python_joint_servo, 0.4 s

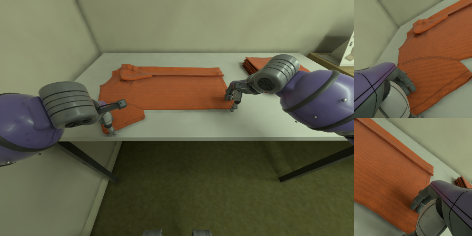R joints 91 55 -54 110 -133 77 -133, 587 -231 822, 2 0 -100, 100 0 2, 51, tips 15 14 125, 21 80 126, 4 80 126, -13 81 122. L joints 88 60 -57 137 38 -106 90, 467 241 823, 3 2 -100, -86 -50 -3, 52, tips 15 -13 124, 21 -80 125, 4 -80 125, -13 -81 121. Torso joints 285. Base. Head 0 49. Camera 201 0 1164, 66 0 -75, 0 -100 0
right.servo_j([1.595, 0.956, -0.935, 1.917, -2.327, 1.339, -2.317])
right.gripper.move(0.051)
right.move_thumb(0.015, 0.014, 0.125)
right.move_index(0.021, 0.080, 0.126)
right.move_middle(0.004, 0.080, 0.126)
right.move_ring(-0.013, 0.081, 0.122)
left.servo_j([1.531, 1.054, -0.988, 2.385, 0.655, -1.850, 1.564])
left.gripper.move(0.052)
left.move_thumb(0.015, -0.013, 0.124)
left.move_index(0.021, -0.080, 0.125)
left.move_middle(0.004, -0.080, 0.125)
left.move_ring(-0.013, -0.081, 0.121)
torso.move(0.285)
base.move(0.000, 0.000, 0.000)
head.move(-0.002, 0.850)

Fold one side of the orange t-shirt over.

right.servo_j([1.584, 0.956, -0.939, 1.915, -2.337, 1.327, -2.314])
right.gripper.move(0.052)
right.move_thumb(0.015, 0.013, 0.125)
right.move_middle(0.004, 0.080, 0.125)
right.move_ring(-0.012, 0.081, 0.122)
left.servo_j([1.519, 1.052, -0.995, 2.378, 0.639, -1.838, 1.565])
head.move(-0.002, 0.847)
